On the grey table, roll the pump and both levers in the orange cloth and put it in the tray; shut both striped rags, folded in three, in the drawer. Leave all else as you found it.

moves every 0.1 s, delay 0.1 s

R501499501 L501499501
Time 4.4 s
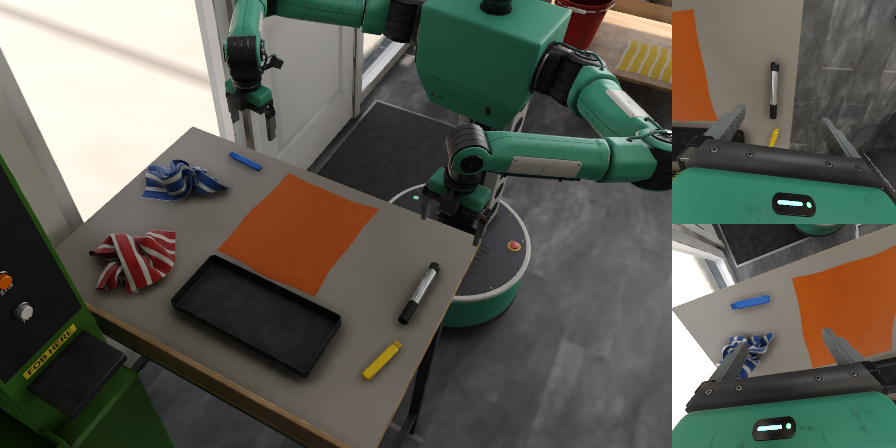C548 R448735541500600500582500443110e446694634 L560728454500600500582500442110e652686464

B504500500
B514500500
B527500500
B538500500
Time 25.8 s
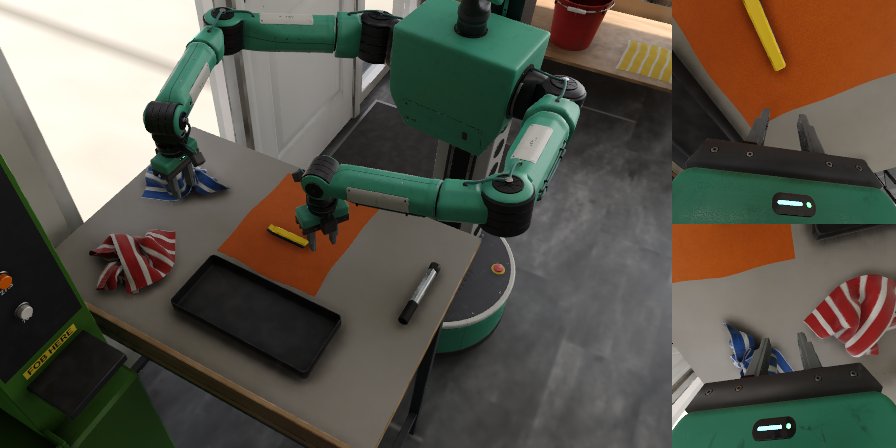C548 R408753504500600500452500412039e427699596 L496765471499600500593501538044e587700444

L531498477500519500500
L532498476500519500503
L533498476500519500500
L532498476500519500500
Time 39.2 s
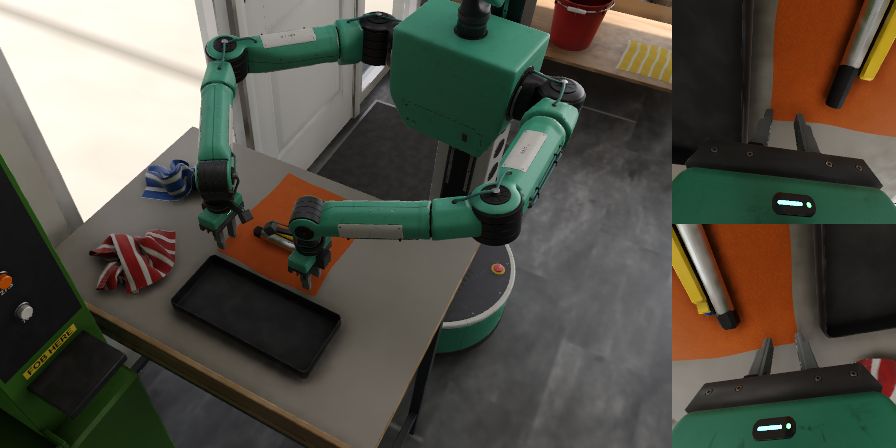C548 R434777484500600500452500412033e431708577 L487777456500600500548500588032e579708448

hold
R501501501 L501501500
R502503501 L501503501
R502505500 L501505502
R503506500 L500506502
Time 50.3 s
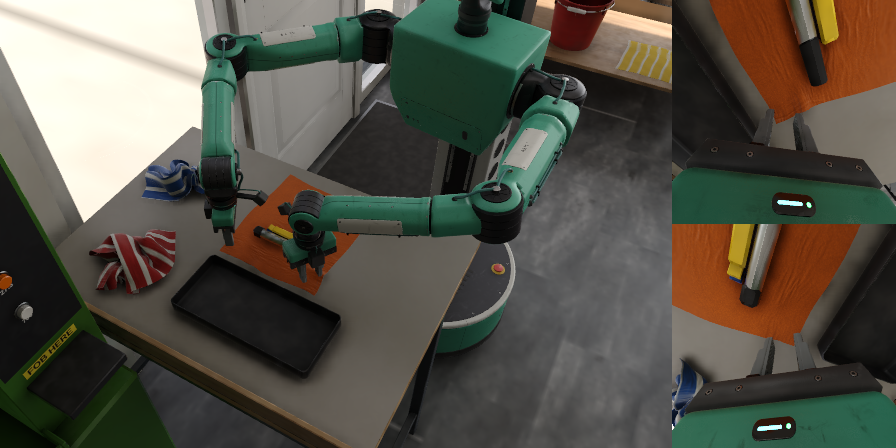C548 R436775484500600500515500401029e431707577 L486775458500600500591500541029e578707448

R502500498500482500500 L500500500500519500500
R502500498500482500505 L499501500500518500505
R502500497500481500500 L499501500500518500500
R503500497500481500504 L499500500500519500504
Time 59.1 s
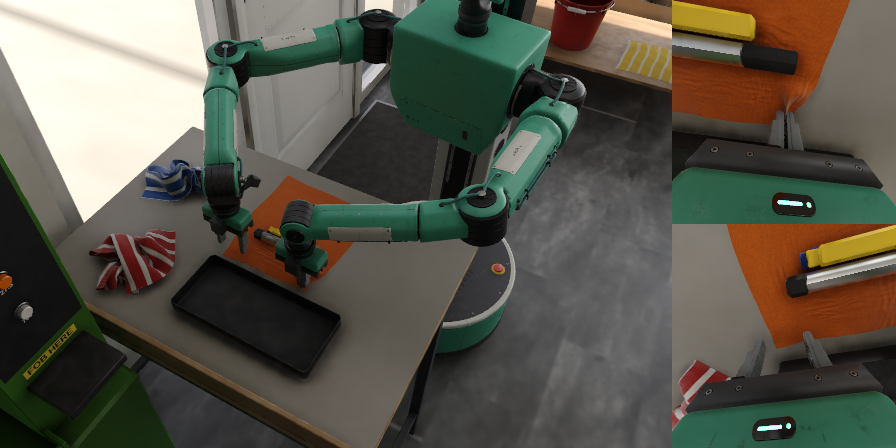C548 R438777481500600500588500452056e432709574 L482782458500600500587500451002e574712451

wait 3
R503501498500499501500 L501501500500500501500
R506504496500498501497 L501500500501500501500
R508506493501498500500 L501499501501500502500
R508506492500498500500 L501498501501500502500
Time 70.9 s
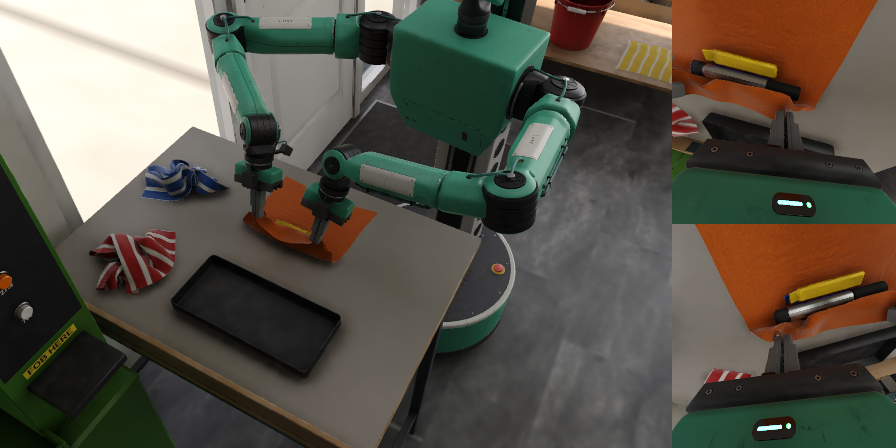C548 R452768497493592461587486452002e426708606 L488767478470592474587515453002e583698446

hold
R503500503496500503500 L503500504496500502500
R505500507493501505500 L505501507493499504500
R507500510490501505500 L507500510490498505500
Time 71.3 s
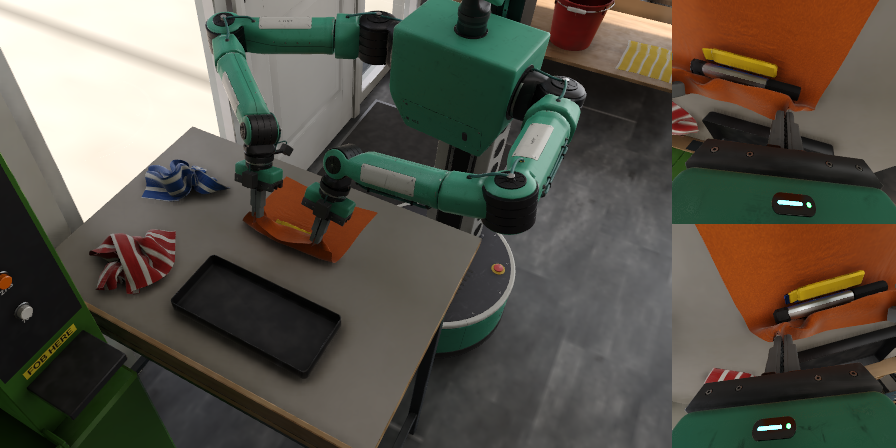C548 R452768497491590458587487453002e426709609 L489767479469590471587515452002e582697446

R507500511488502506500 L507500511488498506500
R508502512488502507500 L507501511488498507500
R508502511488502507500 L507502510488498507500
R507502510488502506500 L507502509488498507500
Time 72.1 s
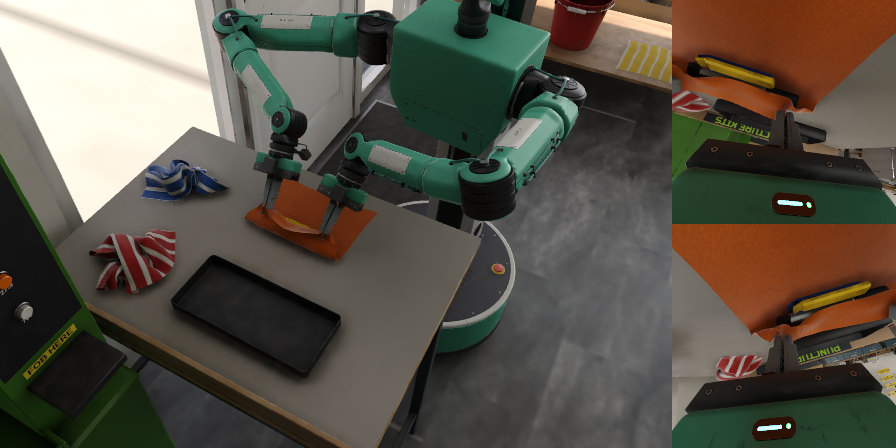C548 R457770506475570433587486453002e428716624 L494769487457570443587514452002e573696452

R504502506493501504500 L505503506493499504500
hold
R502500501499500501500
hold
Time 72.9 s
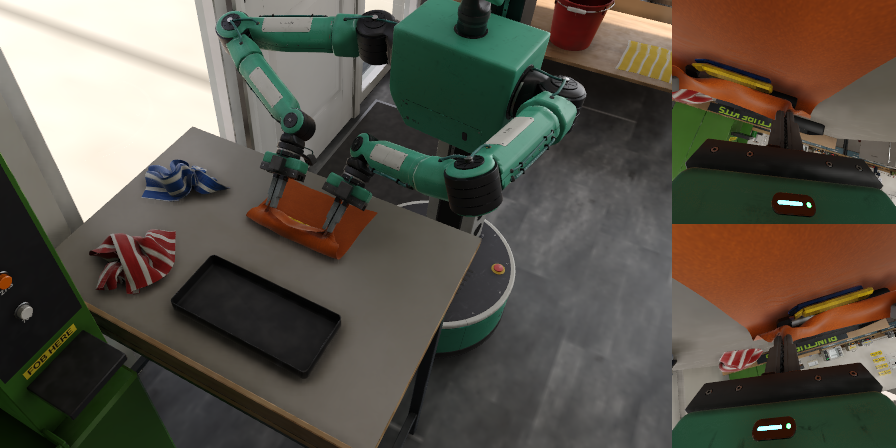C548 R458771508469561427587486453002e429720628 L495771489454561435587514452002e568697456

R502500507 L506501504
R502501507e501496504 L507501505
R502501508 L507501505
R502500507 L507501504
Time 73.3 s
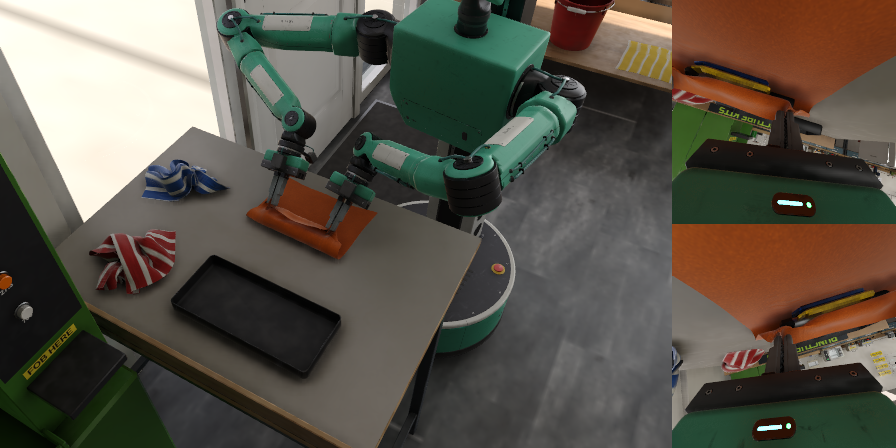C548 R459772511469561427587487453002e430718630 L498771491454561435587514452002e567698456

R502501507 L506501504
R502500505 L505500503
L504500501
hold
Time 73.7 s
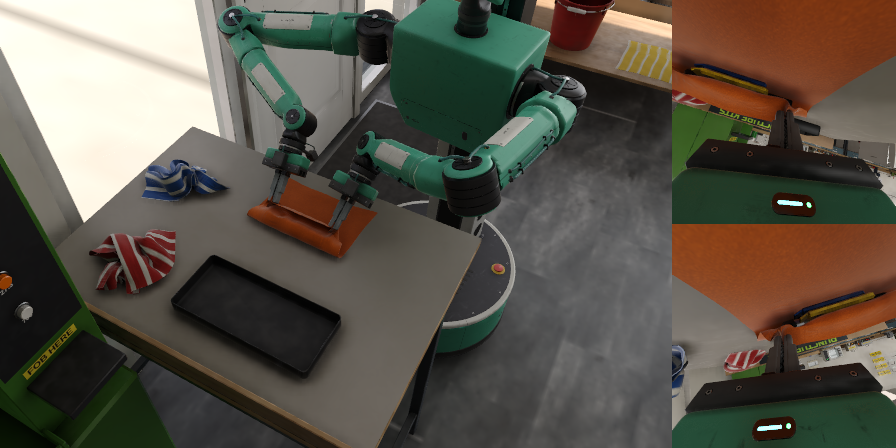C548 R459772513470561427587486453002e430718632 L499772492454561436586514452002e567698456

R500499501
hold
hold
R501499500500501500506 L501499500500499500510
R502499499500501500523 L500499501500499500523
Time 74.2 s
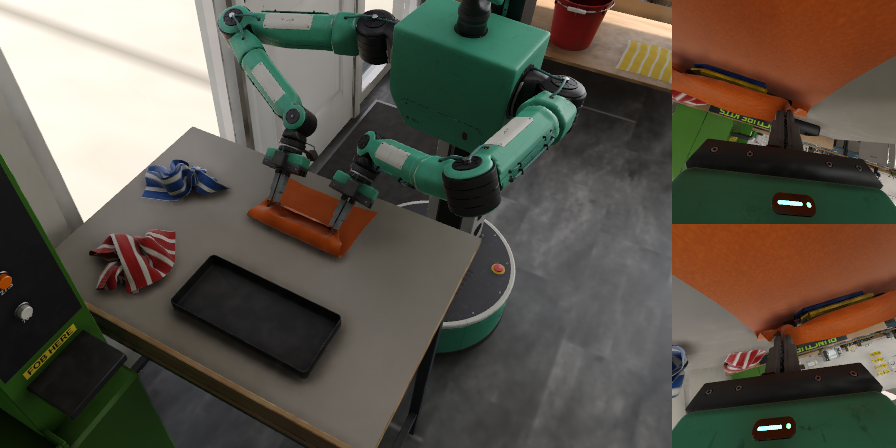C548 R459772514470561427587486453002e430718632 L499772492454561436586514452006e567698456

R503499499
hold
hold
hold
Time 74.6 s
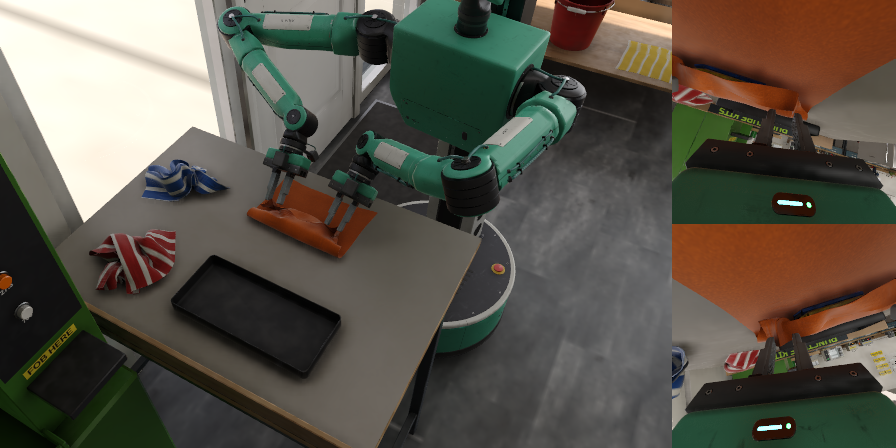C548 R460773513469561427587486452025e430719632 L499772492454561435587514452025e567698456

hold
hold
hold
hold
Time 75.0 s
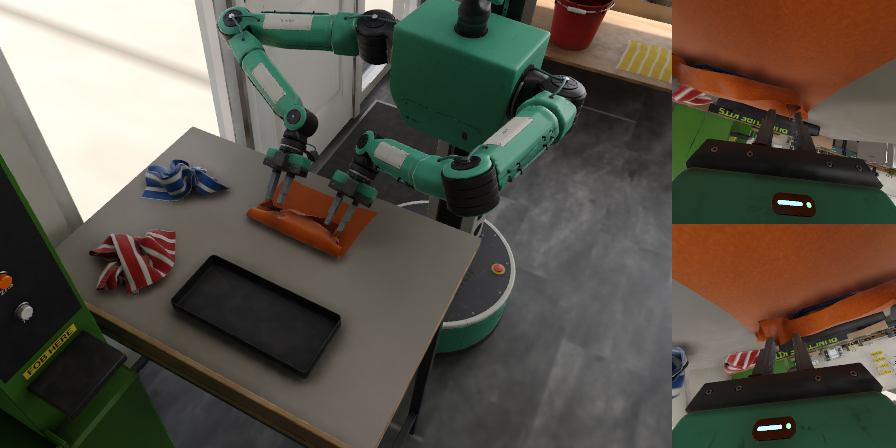C548 R460773513469561427587486452025e430719632 L499772492454561435587514452025e567698456

hold
hold
hold
hold
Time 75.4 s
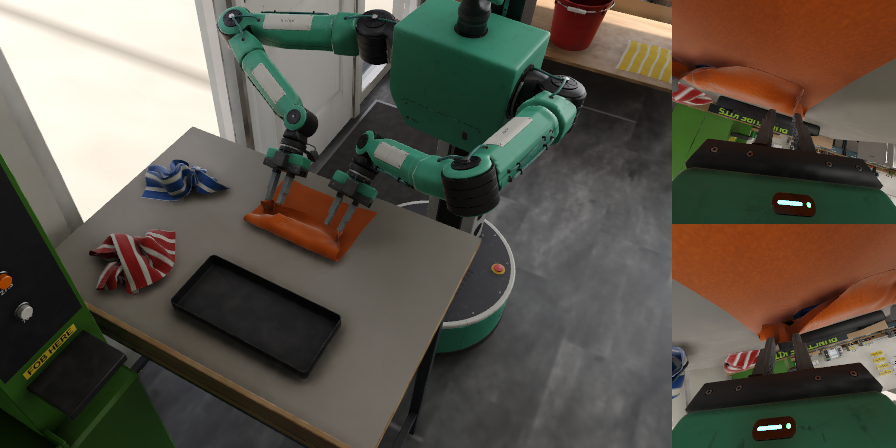C548 R460773513469561427587486452025e430719632 L499772492454561435587514452025e567698456

R503497503501500500500 L503497503500500499500
R504494507502499500503 L506495506501500499503
R505492510503499499500 L508493508503501498500
R505492511504500499500 L509492509503501498500
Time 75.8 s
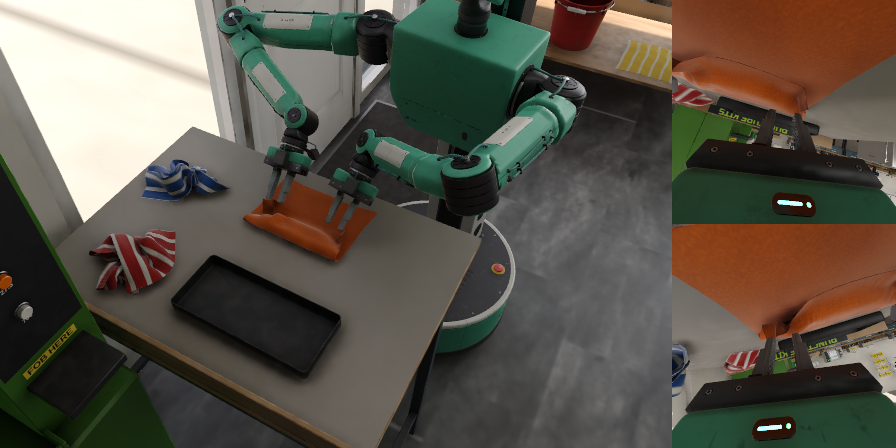C548 R460771515470563428587487453028e430717634 L500771494455563436587514452028e567697456

R506492512504500499500 L509492510504501497500
R506493513505499498503 L509493511504500497504
R505495512506499498500 L509494510505500496500
R506496512507499498504 L509496510506501496503
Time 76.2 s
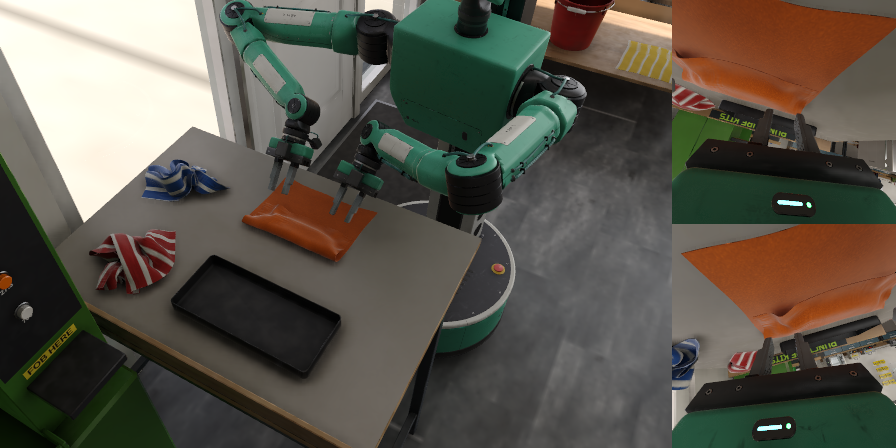C548 R462768520472568432587488452031e431715637 L503768498458568440587512452032e568696456

R507497512509499497500 L509498510508501494500
R507498512511499496504 L510498511509501493504
R507498513513499495500 L510498511511502492500
R507499514515499494505 L510498512513502491505
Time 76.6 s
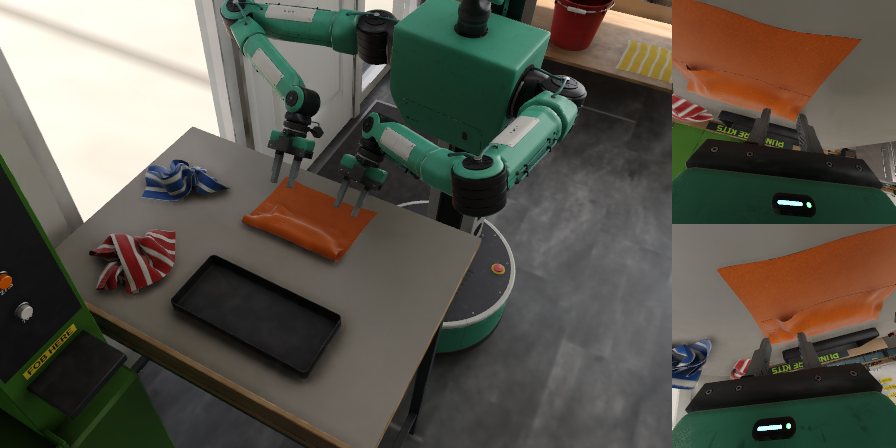C548 R465768526477578442587490452039e431712637 L507767503463579450587510452039e572696453

R507499513516499494500 L510498511514501490500
R506498513516499494504 L509498511514501490504
R506498513516499494500 L508499511514502490500
R507498512516499494503 L509499511513502490503
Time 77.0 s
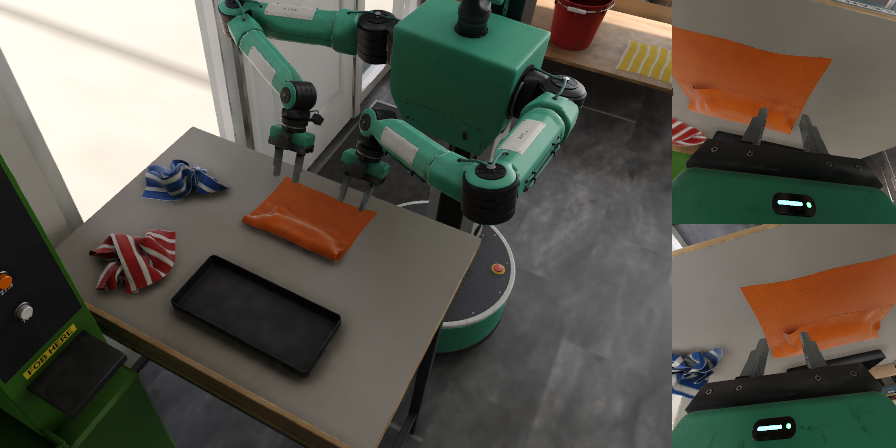C548 R467767531486591462587493452048e430710633 L511767508475592468587507452048e576699450

R507499511514499494500e496492486 L508499509512501491500e505505497
R505499510512499495500 L507499508511500492500e506510495
R504499509510500496500 L506499507509500494500e505511496
R504499506508500497500 L505499505507501496500
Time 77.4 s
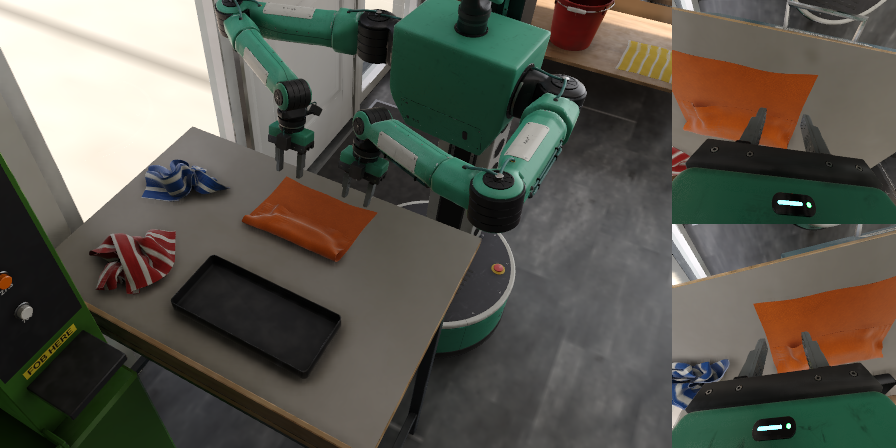C548 R469767536494598480588496452051e429707629 L513767512487598485588504452051e579702448

R503498503
R502498501502500500503 L502499501501500499503
R501499501
R501499500500500500500
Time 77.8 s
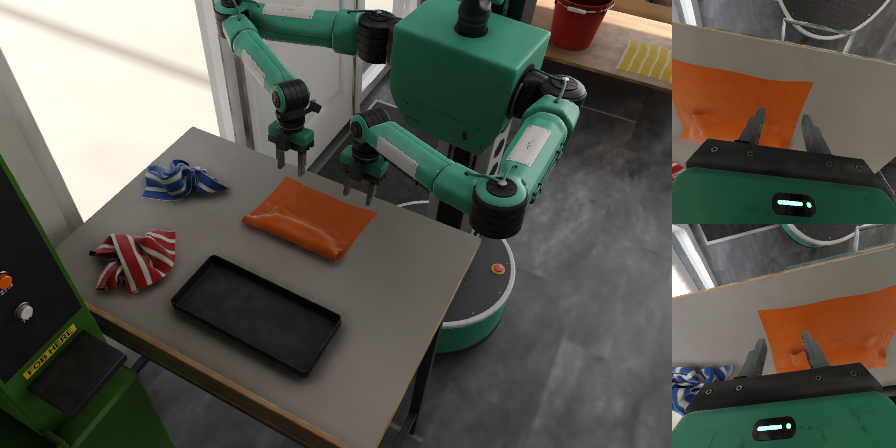C548 R470767537496599486588497452054e428707627 L514766513490599490587504452054e579703448

hold
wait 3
L502500500
hold
L501500500
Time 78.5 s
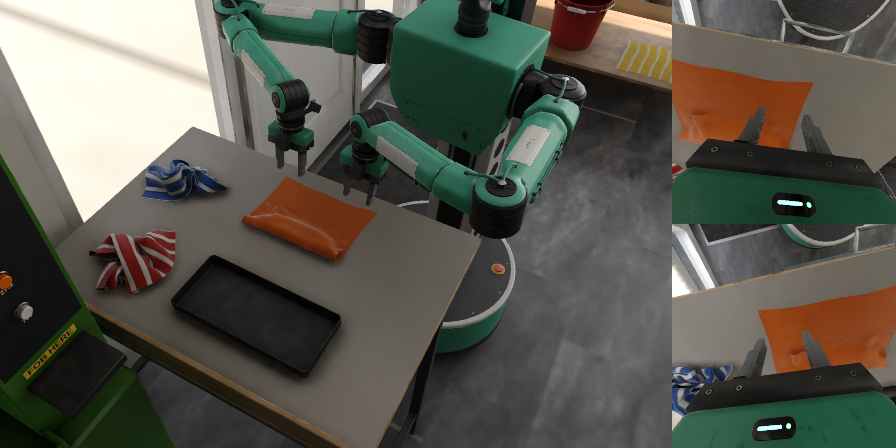C548 R470767537496599486588497452054e428707627 L514767513490599490588504452054e579703447

hold
hold
R502504502502500500500 L503504503501500499500
R503510504503500499500 L504510505502500498500
R504515504505500499500 L505515506504500497500
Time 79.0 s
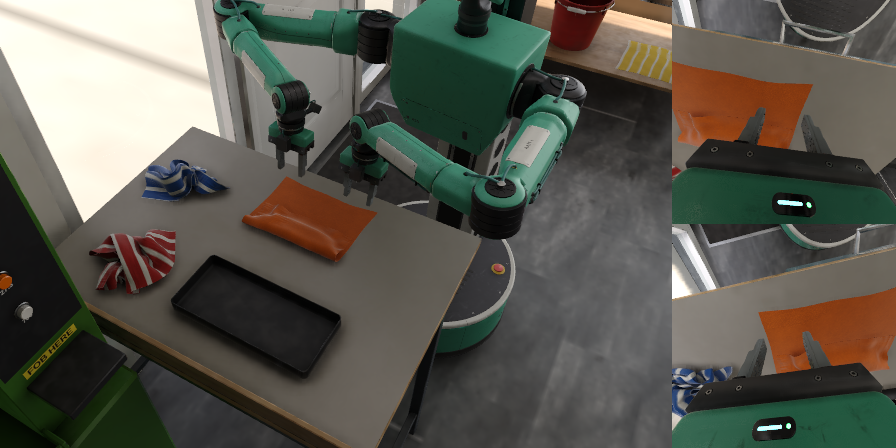C548 R470768538496599488588498452054e428707626 L515768513491599491588503452054e579704448

R504517505506500499500 L505517507505500496500
R505517505506500498500 L506518507505500495500
R505517506506500498500 L505517507504500496500
R504515505504500499500 L504515506503500497500
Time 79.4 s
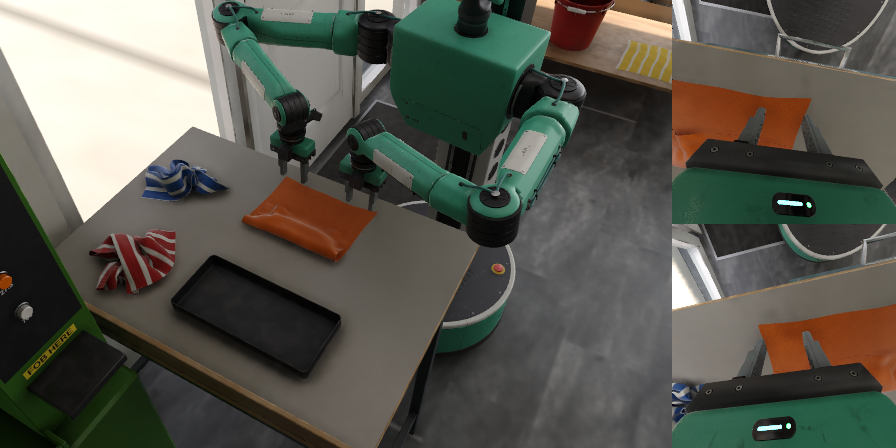C548 R471777540499600497588499452054e428710623 L516777516498600498588501452054e578711448

R503512503503500500500 L503512504502500498500
R502509502 L503509503
R502506501 L502506501
R501504500 L501504500
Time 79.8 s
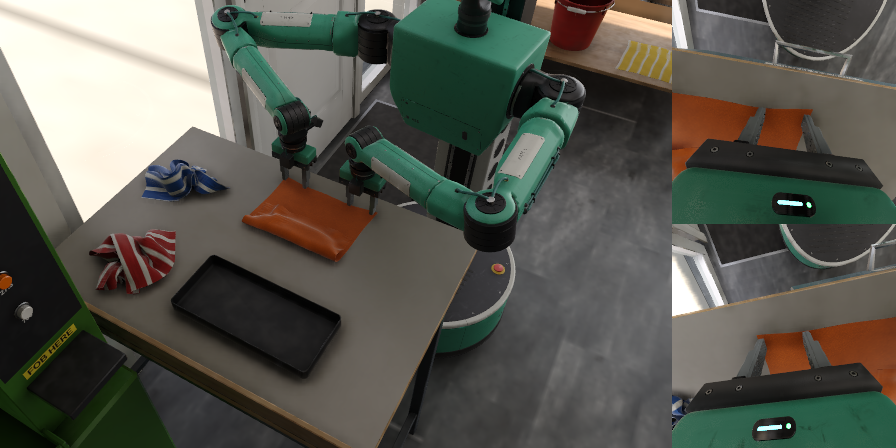C548 R472782541499600500588501452054e427712621 L517781518500600500588500452054e578714448

R501503500 L501504500
R501503500 L501503500
L501502501
hold
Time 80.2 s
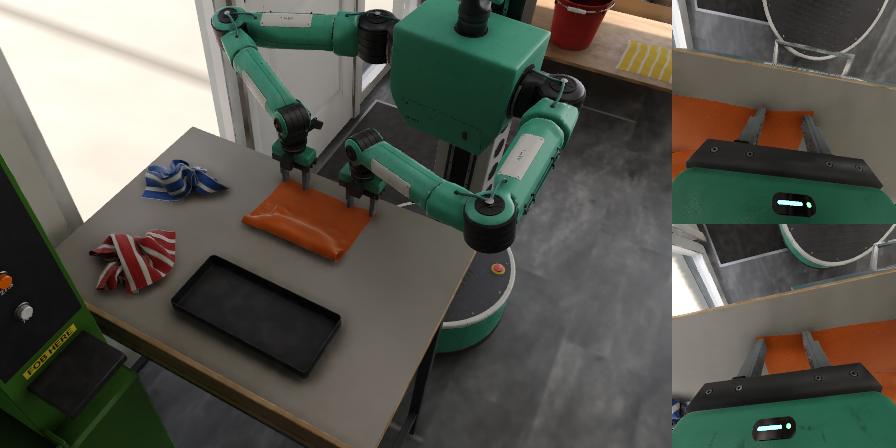C548 R472783541499600500588500452054e427712621 L517783518500600500588500452054e578715448

R501502500 L501500500
R501502500500500500497 L501500500500500500497
R501501501500500500490 L502500500500500500509
R501501501501500500505
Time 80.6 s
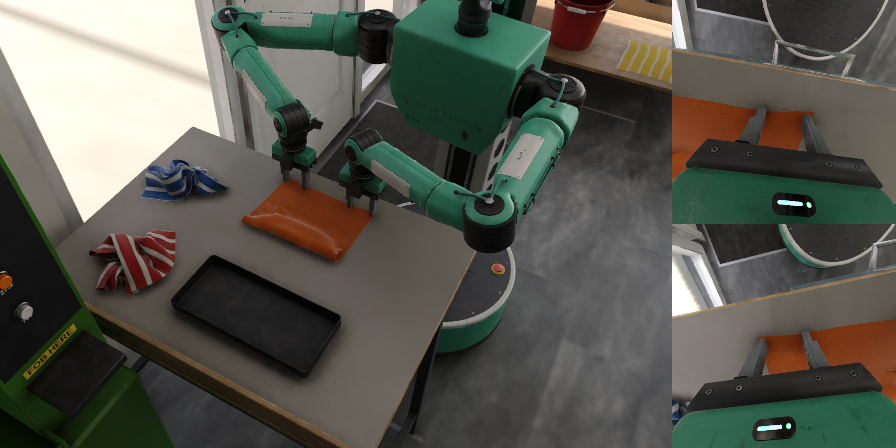C548 R472783541500600499588500452044e427713621 L517783518500600500588500452053e578715448

R501501501501500500509
L501500500
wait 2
R501502500 L501501500
L501502500
hold
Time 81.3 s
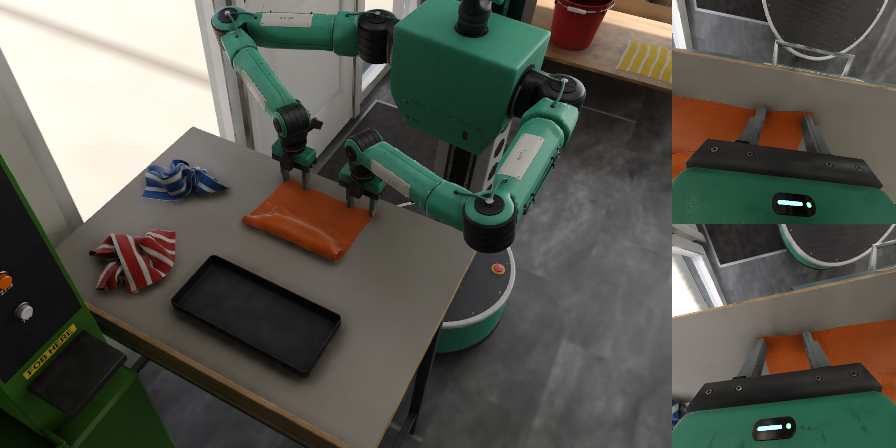C548 R472783541500600500588500452053e427713621 L517783518500600500588500452053e578715449

R501503500500500500496 L501502500501500500497
hold
R502503500500500501496 L500502501500500501495
L499502501
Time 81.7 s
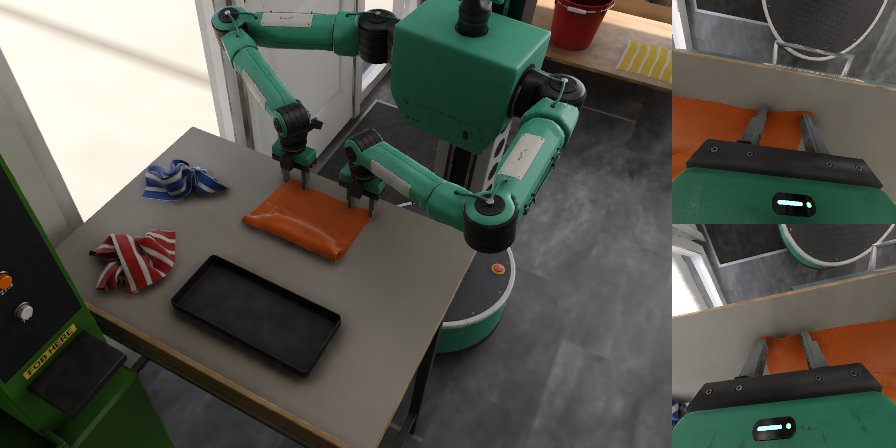C548 R472783540499600500588500452046e427713621 L517783518500600500588500452045e578715449

R502503500500500500497 L499502501500500500497
R503503500 L499502501
R502503500501500500496 L499502501501500501496
R503503500 L499502501
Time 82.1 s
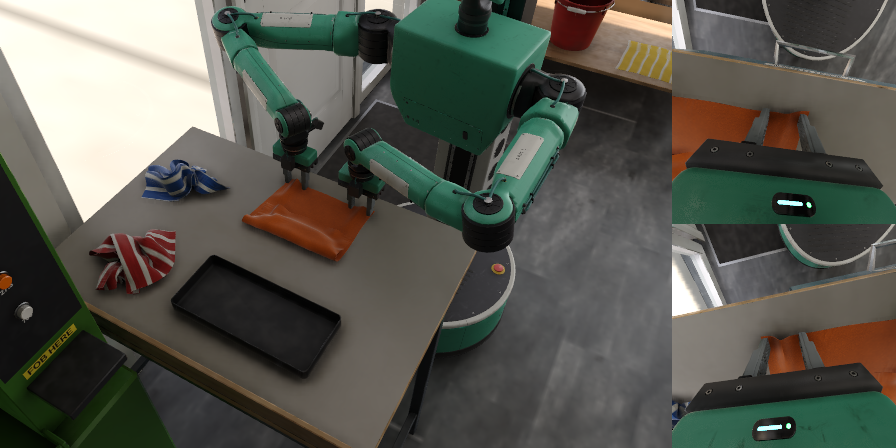C548 R473783540500600499588500452040e427713621 L516783518500600500588500452039e577715449

R503503500500500500496 L499502501500500500497
hold
R502503500500500500497 L499502501500500501496
R503503499
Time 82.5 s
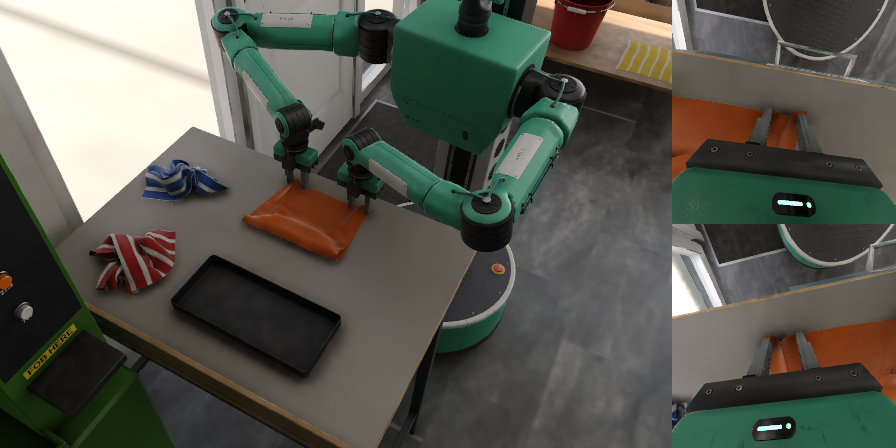C548 R473783540500600499588500452033e427713620 L516783518500600500588500452032e576715449

R503503499501500500496 L500502501501500500496
L499502501
R502503500500500500496 L499502501500500500496
R503503500 L499502501500500501500
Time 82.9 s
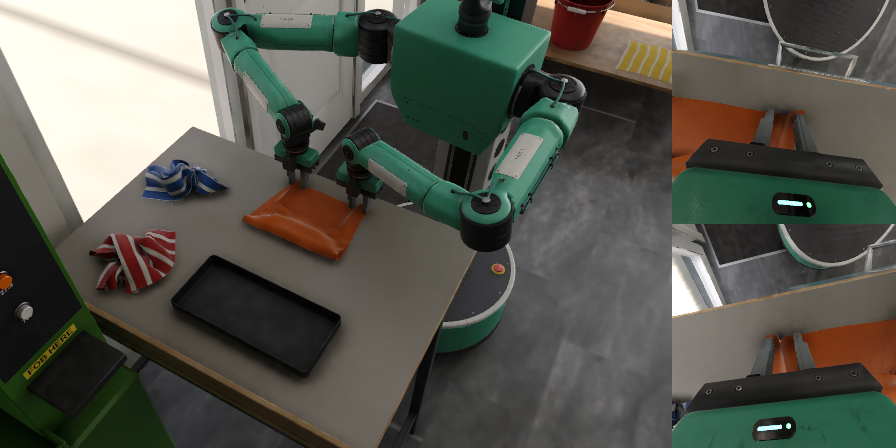C548 R474783540500600500588500452025e427713619 L515783519500600500588500452025e576715449

R503503500
Re500499495 L500502500
R502503500
hold
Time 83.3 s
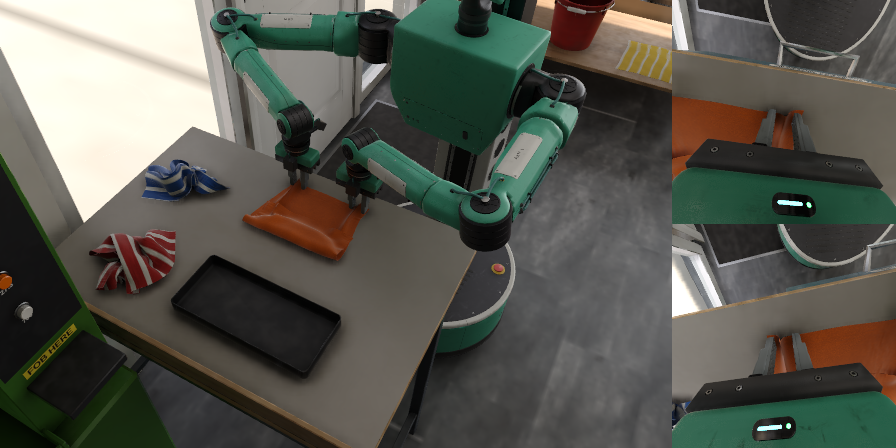C548 R474783539500600500588500452025e427712618 L515783519500600500588500452025e576715450

hold
R502503500500500500497 L500502501500500500497
R502503500500500500492 L499502501500500500492
R502503500 L499502501
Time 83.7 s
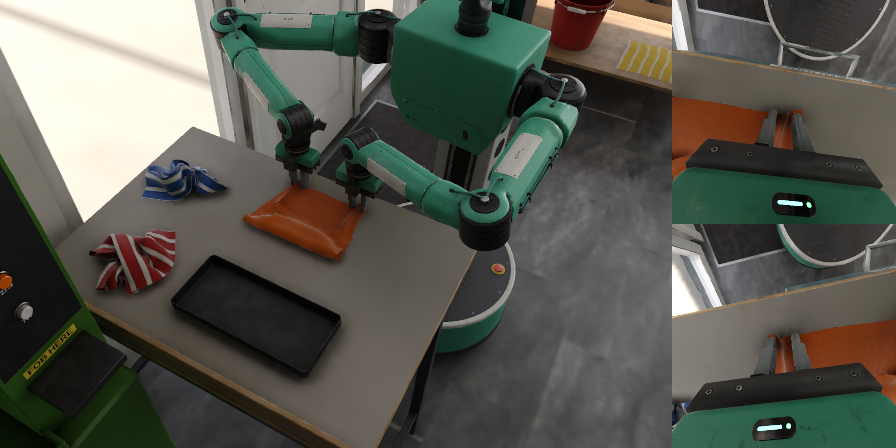C548 R474783539500600499588500452017e427712618 L515783519500600500588500452017e575715450

R502503500501500500497 L499502501501500501497
R503503500
R503503500500500500497 L500502501500500500497
R503503500 L499502501
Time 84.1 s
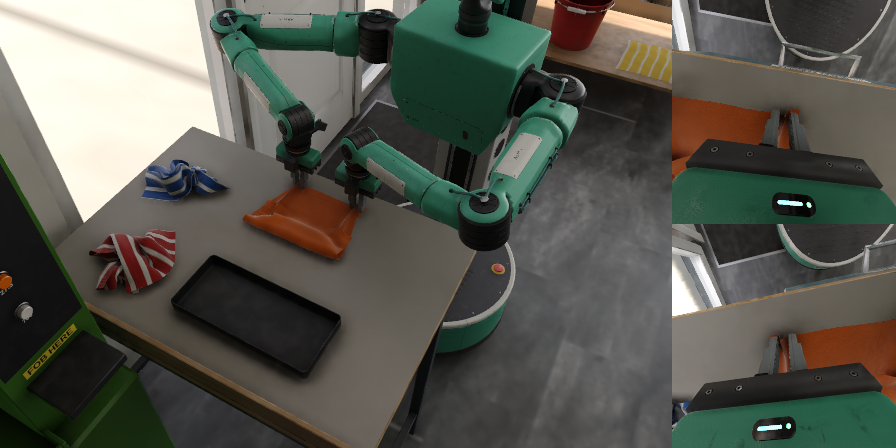C548 R475783539500600500588500452012e427712617 L514783519500600500587500452012e575715450

R502503500500500500497 L499502501500500500497
R503503499 L499502501
hold
R502503500500500500495 L500502501500500501495
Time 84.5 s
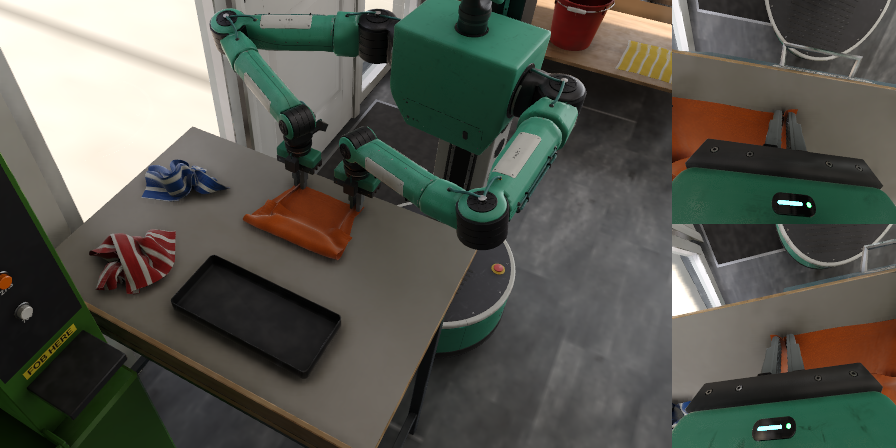C548 R475783539500600500588500452009e427712617 L514783520500600500587500452007e574715451

R502503500500500500495
hold
hold
hold
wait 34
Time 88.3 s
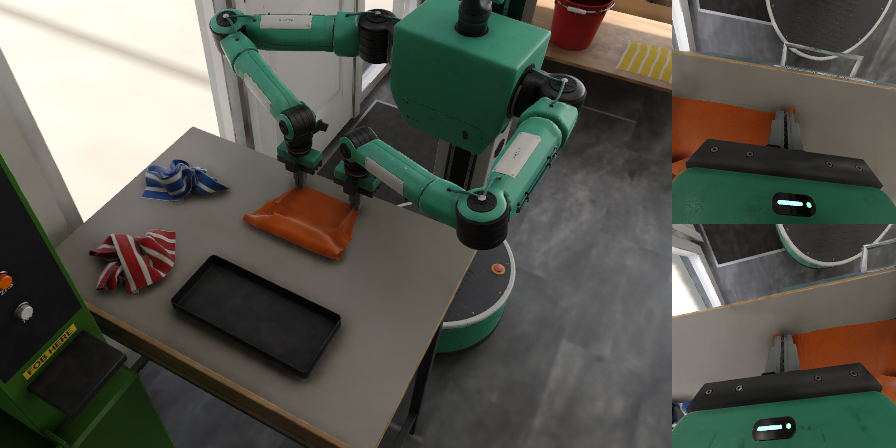C548 R475783539499600499588500452002e427712617 L513783520500600500587500451002e574715451

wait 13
R501495498501500499500 L499495498502500500500
R499487496501500498500 L498486495
R498479494500499497500 L497478492503500501500
R498474493500500497500 L497474492503500502500
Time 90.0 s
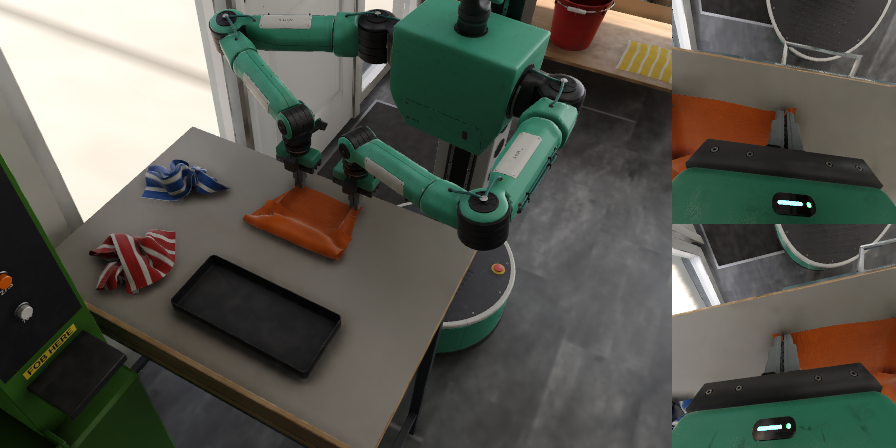C548 R475780538501600500588499452002e427712616 L513780519500600501587501452002e575714450

R497473492501500497500 L497473491504500502500
R496475491502500496500 L496474490504500501500
R495478489502500496500 L495477489504500500500
R495480488503500496500e499490489 L494479488505500500500e504496498
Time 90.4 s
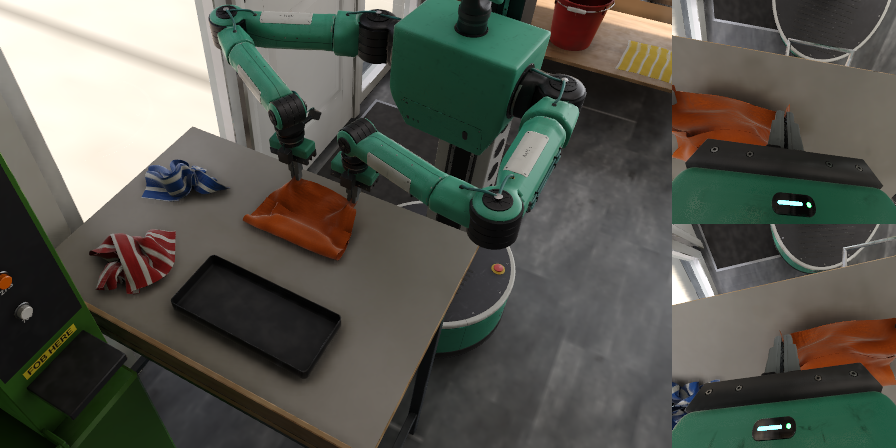C548 R473768534507600502587495452002e427708615 L510768514498600508587506452002e580709447

R494480487504499496500 L494480487506500500500e508497495
R493480486504499496500 L494481485506500499500
R493481485505500496500 L493482484506501499500
R492484485505500495500 L492485484507501499500
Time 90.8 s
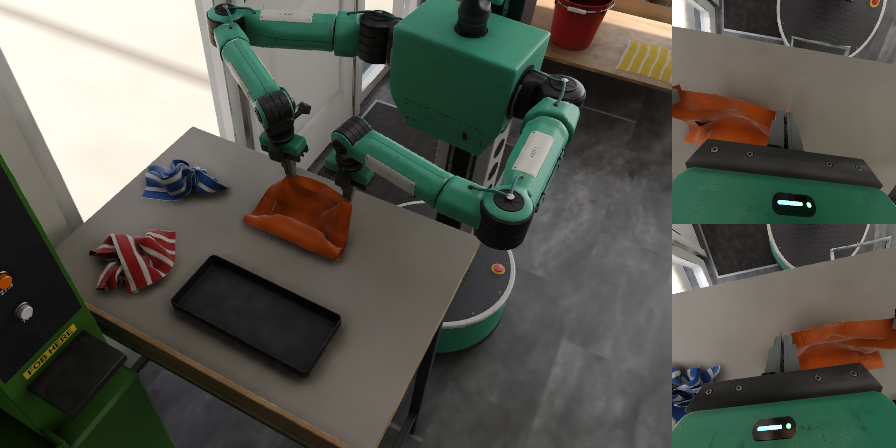C548 R470760528514599508588492452002e426704609 L507760508499599516587509452002e584708445

R492488484506499495500 L492489484507501498500
R492493484506499496500 L492493484507501497500
R491497483507499496500 L492497483507501497500
R490499482507499496500 L491499481508501496500
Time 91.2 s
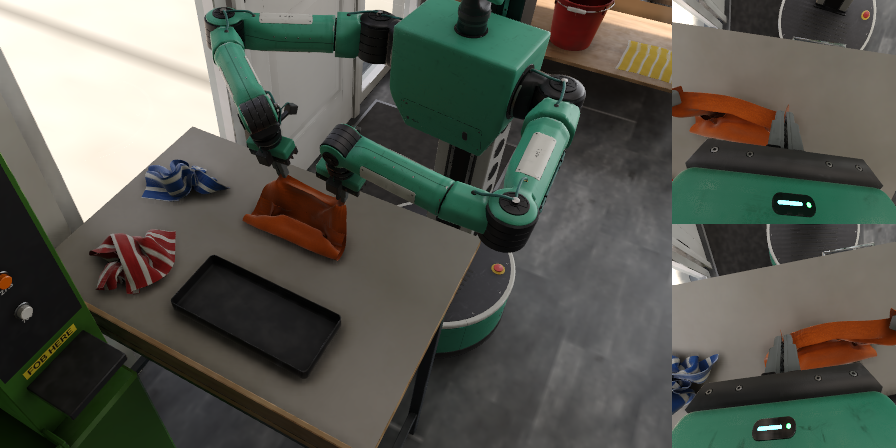C548 R466756521521596517587490452002e427703599 L503756501503596527587511452002e584710445

R490501480508499496500 L491501480508501495500
R490502479509499496500 L490503479509501495500
R489502478509499496500 L489503479509501496500
R489502479509499495500 L490503479509501495500
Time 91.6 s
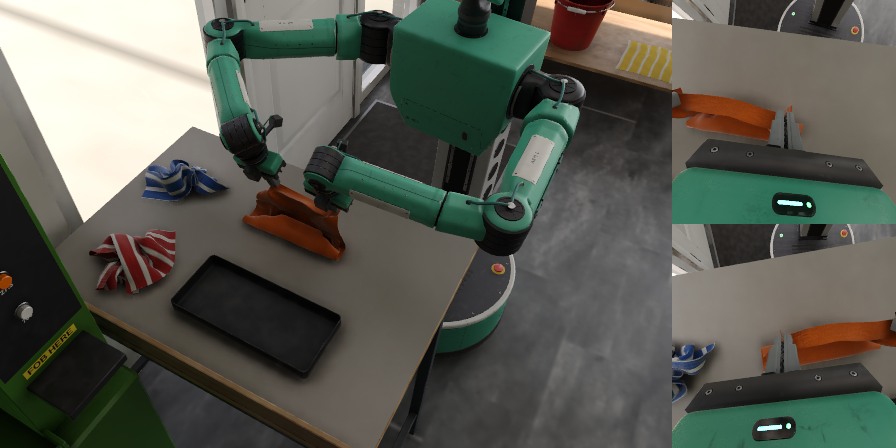C548 R461757512527592529587490453002e428704586 L498756492510591539587511452002e582714446

R490503481509499496500e509501465 L491503481508501495500
R491502483508499496500e509500468 L491503482507501496500e487506508
R493500485506500497500e508500473 L493502486506501497500e487504508
R496500489504500498500e507498479 L495500489504500498500e491501506
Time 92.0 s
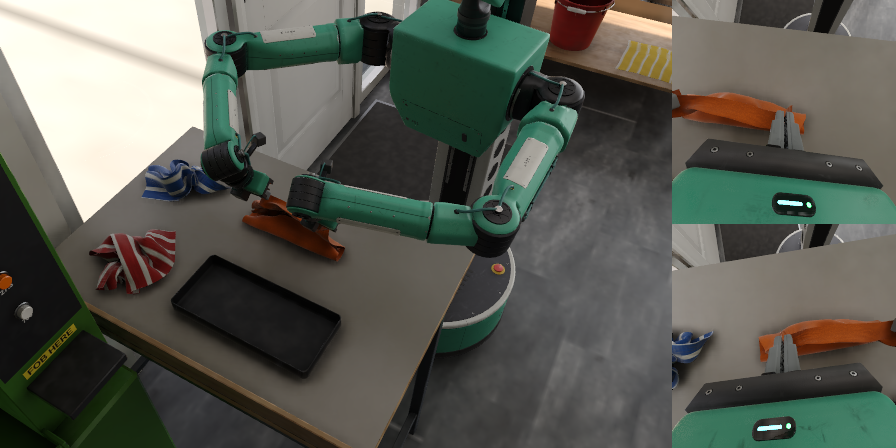C548 R457758504532586540587490452002e431705576 L494758485517586549587511452002e578717448

R499501495 L499501495502500499500
hold
hold
hold
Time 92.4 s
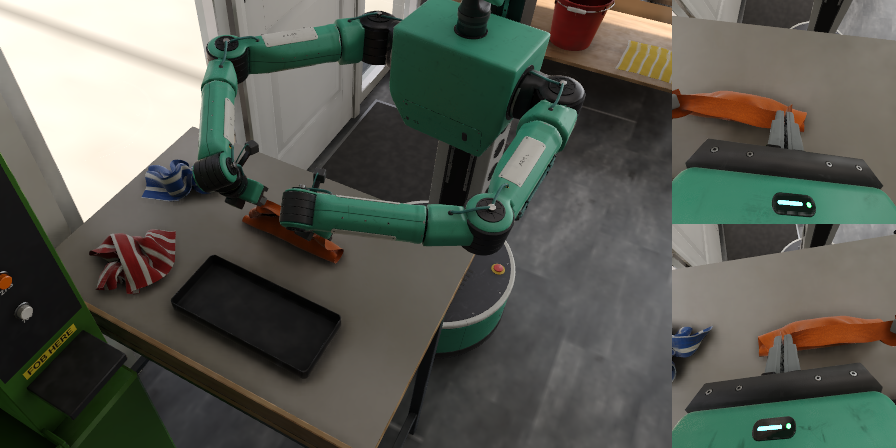C548 R456758501534584543587490452002e433704571 L493758482518583552587511452002e576717450

hold
R498502495501500500500 L499502495501500499500
R495505491503500499500 L496505491503500499500
R493507487504499498500 L494508487504500498500
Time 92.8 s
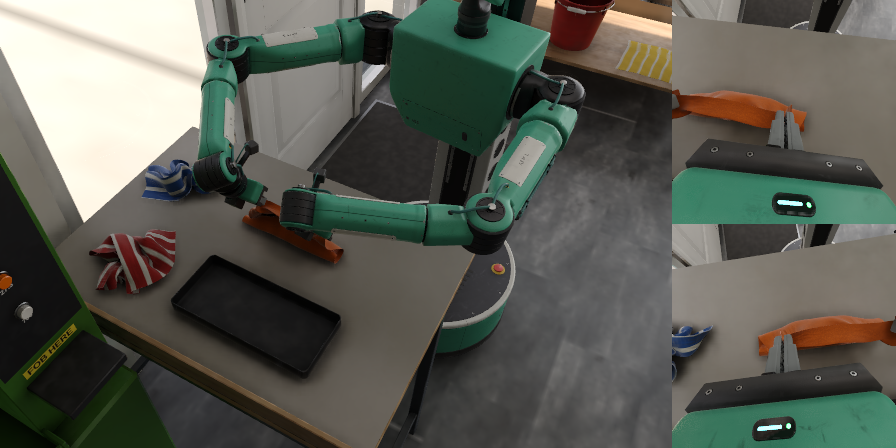C548 R455759501534584544587490452002e433704570 L492758481519583552587510452002e575717450

R492508485504499498500e512503472 L493509485504501498500
R493509485503500498500e513498472 L494510485503501498500
R493510487503500499500e513502474 L495511486503500499500
R494511489502499499500e512508476 L496512488502500499500
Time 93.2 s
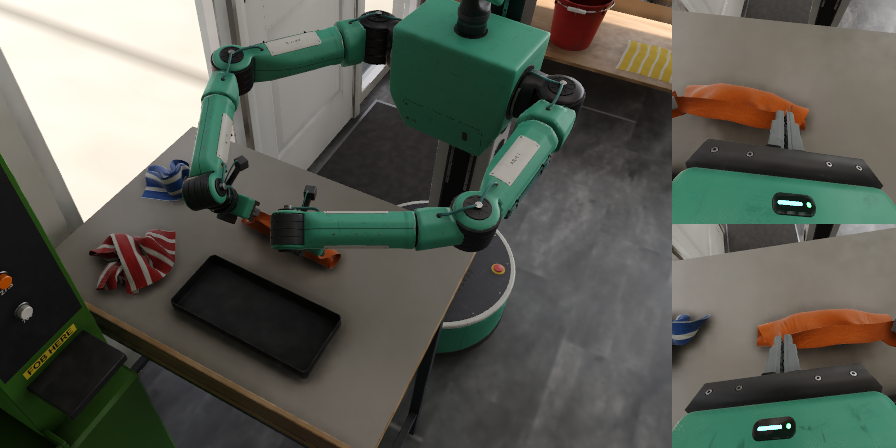C548 R451763494537579549587489452002e439705559 L489763474522579558587511452002e569720455

R495513490502499499500e512512478 L496514490501500499500
R495515491502500500500e512511480 L496515491501500499500
R496515491501500500500 L497515491
R497512493501500500500 L498512493501501500500
